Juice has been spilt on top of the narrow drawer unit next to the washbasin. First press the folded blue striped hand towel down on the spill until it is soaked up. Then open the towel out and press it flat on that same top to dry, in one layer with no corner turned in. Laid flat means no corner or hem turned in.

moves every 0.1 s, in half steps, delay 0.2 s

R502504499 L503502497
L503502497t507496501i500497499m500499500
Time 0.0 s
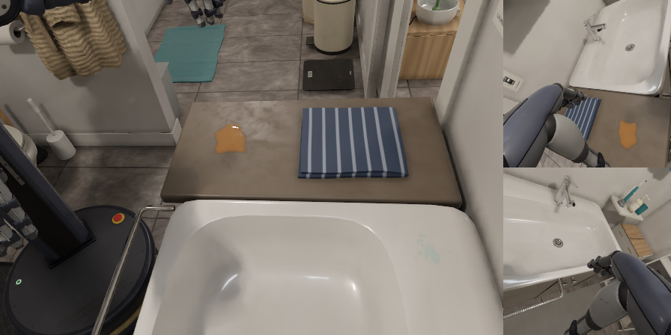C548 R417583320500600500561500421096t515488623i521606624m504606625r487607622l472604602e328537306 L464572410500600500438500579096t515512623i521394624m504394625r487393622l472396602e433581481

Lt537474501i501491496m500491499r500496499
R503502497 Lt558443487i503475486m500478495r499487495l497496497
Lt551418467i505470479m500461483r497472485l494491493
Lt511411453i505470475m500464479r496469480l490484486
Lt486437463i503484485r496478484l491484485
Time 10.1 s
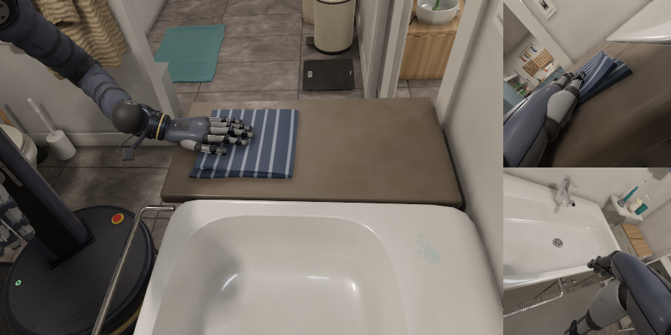C548 R416583320501600500561500421096t515488623i521606624m504606625r487607622l472604602e330536307 L463659401547588493413548511028t552395574i527356596m504347601r483355597l460377585e373637474

Ll500501501
Lm500502503
L503524503m500500501
Li500501502
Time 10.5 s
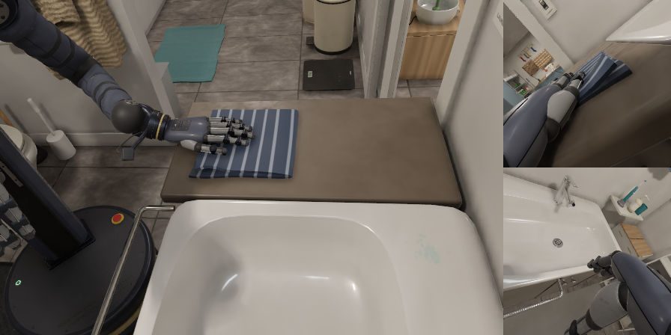C548 R416583320501600500561500421096t515488623i521606624m504606625r487607622l472604602e330536307 L463659401547588493413548511028t551395574i527356596m505347601r482355597l460377585e373637474

hold
Ll501501501
hold
hold
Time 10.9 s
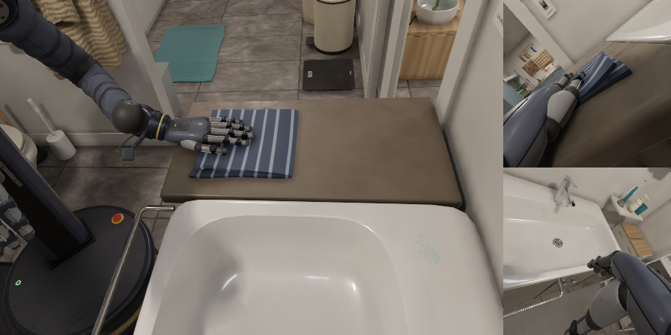C548 R416583320501600500561500421096t515488623i521606624m504606625r487607622l472604602e330536307 L463659401548588493413548511028t551395574i527356597m504346602r482355597l460377585e373637474

L503498503503500509500
L501490504505500519500
L501474504505500526500t499500501
L499456504505500530500t502500500
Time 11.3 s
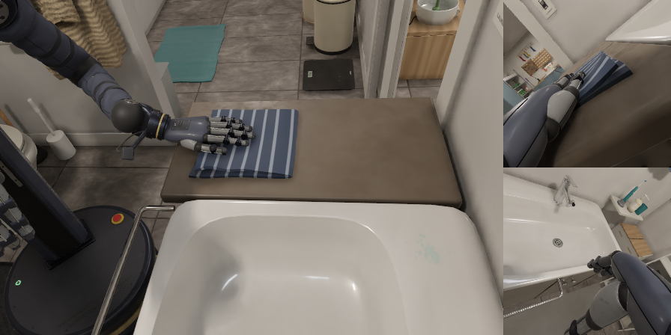C548 R416583320501600500561500421096t515488623i521606624m504606625r487607622l472604602e330536307 L463658401545589494412546511028t551395574i527357597m505346602r483355597l460377585e374637474

L499446503505502532500t504500499r499500500l499499499
L498442501505502532500t505501499i500500499r500499499e573490480
L497446499507502530500i500499499
L497450499506500528500r500499499
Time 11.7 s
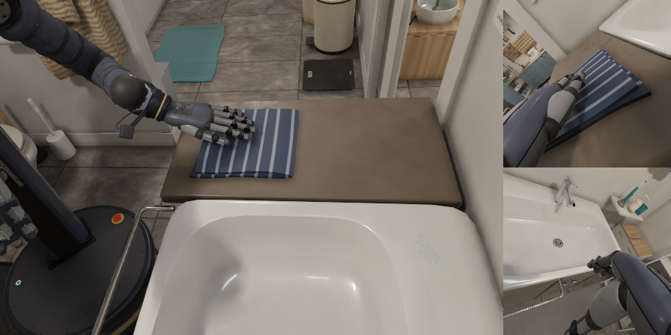C548 R417583320500600500561500421096t515488623i521606624m504606625r487607622l472604602e330536307 L461650403526596496404526512028t552395575i527357598m505347602r483357599l461378586e385635474

L499460498504500524500
L501470496504500518500
L501486496503500509500
hold
